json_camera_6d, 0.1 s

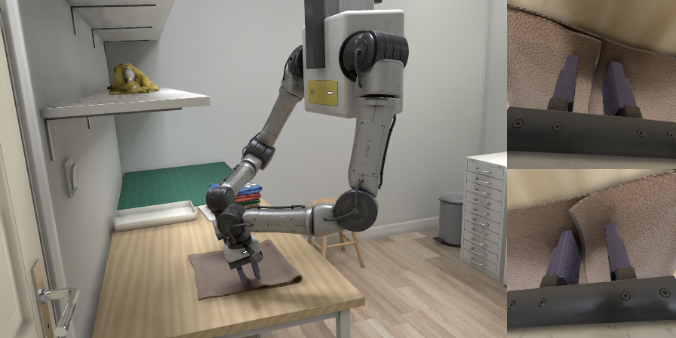R -62 257 1378, 25 93 26, 93 -30 19, 31. L -11 300 1169, 25 93 26, -93 31 -18, 30. Base. Camera 576, -6 -97 -22
{"right": {"position": [-0.062, 0.257, 1.378], "rotation": [-0.254, -0.195, 0.947, 0.934, -0.303, 0.188], "gripper": 0.031}, "left": {"position": [-0.011, 0.300, 1.169], "rotation": [0.250, 0.198, -0.948, -0.934, 0.306, -0.182], "gripper": 0.030}, "base": [0.000, 0.000, 0.000]}

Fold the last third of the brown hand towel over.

{"right": {"position": [-0.072, 0.256, 1.375], "rotation": [-0.254, -0.191, 0.948, 0.955, -0.202, 0.215], "gripper": 0.031}, "left": {"position": [-0.020, 0.300, 1.166], "rotation": [0.250, 0.198, -0.948, -0.957, 0.202, -0.210], "gripper": 0.030}, "base": [0.000, 0.000, 0.000]}
